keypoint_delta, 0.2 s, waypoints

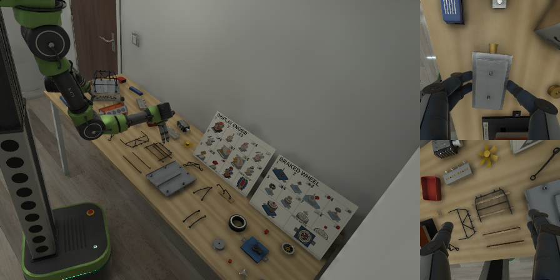R -117 965 1313, 7 96 27, 52 20 -83, 126, tips 0 -75 146, 12 74 147, -12 74 147. L -643 1097 1679, 0 100 0, 78 0 63, 52, tips 0 35 145, 12 -35 147, -12 -35 147. Base. Camera 1153, 10 60 80, 99 -16 0

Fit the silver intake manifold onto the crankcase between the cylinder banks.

R500500500i500500500m500500500 L500489500488500491511500509t500483496i500515497m500515497 B500500500
